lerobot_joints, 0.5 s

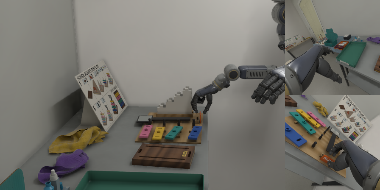R joints 14 -7 -1 100 -8 -46 11, 461 -302 866, 16 -6 -98, 92 -35 18, 22, tips 15 27 124, 24 64 126, 6 65 125, -10 40 66, -21 39 60. L joints 14 17 17 117 14 -75 7, 512 352 1100, 46 -15 -87, -80 -49 -34, 96, tips 15 12 123, 21 -106 124, 4 -106 125, -13 -107 122, -28 -104 102. Torso joints 692. Base. Camera 1145 1395 1438, -22 -94 -26, -97 24 -4
{"right_j1.pos": 13.9, "right_j2.pos": -7.1, "right_j3.pos": -0.9, "right_j4.pos": 99.5, "right_j5.pos": -7.9, "right_j6.pos": -45.8, "right_j7.pos": 10.6, "right_grip.pos": 23, "right_thumb_x.pos": 15.1, "right_thumb_y.pos": 27.4, "right_thumb_z.pos": 124.0, "right_index_x.pos": 23.6, "right_index_y.pos": 63.8, "right_index_z.pos": 125.7, "right_middle_x.pos": 5.9, "right_middle_y.pos": 65.3, "right_middle_z.pos": 125.3, "right_ring_x.pos": -10.1, "right_ring_y.pos": 39.9, "right_ring_z.pos": 66.1, "right_little_x.pos": -21.0, "right_little_y.pos": 39.2, "right_little_z.pos": 60.0, "left_j1.pos": 14.0, "left_j2.pos": 16.7, "left_j3.pos": 16.6, "left_j4.pos": 116.7, "left_j5.pos": 13.9, "left_j6.pos": -75.0, "left_j7.pos": 6.7, "left_grip.pos": 100, "left_thumb_x.pos": 15.0, "left_thumb_y.pos": 12.0, "left_thumb_z.pos": 123.1, "left_index_x.pos": 21.1, "left_index_y.pos": -105.6, "left_index_z.pos": 124.2, "left_middle_x.pos": 4.0, "left_middle_y.pos": -106.2, "left_middle_z.pos": 125.3, "left_ring_x.pos": -12.6, "left_ring_y.pos": -106.9, "left_ring_z.pos": 121.5, "left_little_x.pos": -28.1, "left_little_y.pos": -104.4, "left_little_z.pos": 102.2, "t1.pos": 692.3, "forward.pos": 0.0, "left.pos": 0.0, "turn_left.pos": 0.0}

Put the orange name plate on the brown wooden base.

{"right_j1.pos": 13.8, "right_j2.pos": -7.2, "right_j3.pos": -0.9, "right_j4.pos": 96.0, "right_j5.pos": -8.6, "right_j6.pos": -42.7, "right_j7.pos": 11.4, "right_grip.pos": 7, "right_thumb_x.pos": 15.1, "right_thumb_y.pos": 34.1, "right_thumb_z.pos": 124.6, "right_index_x.pos": 23.7, "right_index_y.pos": 52.9, "right_index_z.pos": 125.8, "right_middle_x.pos": 5.9, "right_middle_y.pos": 56.1, "right_middle_z.pos": 125.4, "right_ring_x.pos": -10.2, "right_ring_y.pos": 40.0, "right_ring_z.pos": 66.2, "right_little_x.pos": -21.4, "right_little_y.pos": 39.2, "right_little_z.pos": 60.3, "left_j1.pos": 14.1, "left_j2.pos": 16.7, "left_j3.pos": 16.6, "left_j4.pos": 116.7, "left_j5.pos": 13.9, "left_j6.pos": -75.0, "left_j7.pos": 6.7, "left_grip.pos": 100, "left_thumb_x.pos": 15.0, "left_thumb_y.pos": 11.9, "left_thumb_z.pos": 123.1, "left_index_x.pos": 21.1, "left_index_y.pos": -105.6, "left_index_z.pos": 124.2, "left_middle_x.pos": 4.0, "left_middle_y.pos": -106.2, "left_middle_z.pos": 125.3, "left_ring_x.pos": -12.6, "left_ring_y.pos": -106.9, "left_ring_z.pos": 121.5, "left_little_x.pos": -28.2, "left_little_y.pos": -104.4, "left_little_z.pos": 102.2, "t1.pos": 692.3, "forward.pos": 0.0, "left.pos": 0.0, "turn_left.pos": 0.0}
